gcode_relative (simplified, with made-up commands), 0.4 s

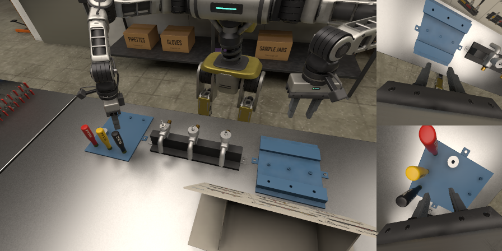R 523 -291 952, 11 -8 -99, -68 -74 -1, 47. L 378 313 1056, 0 0 -100, 29 -96 0, 40. Base. Camera 896 223 1498, -60 -33 -73, -40 91 -8

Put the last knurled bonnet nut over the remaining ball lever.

T1 G91 G1 X10.1 Y-71.1 Z-30.4 A-2.0 B-1.0 C12.4 S46.6
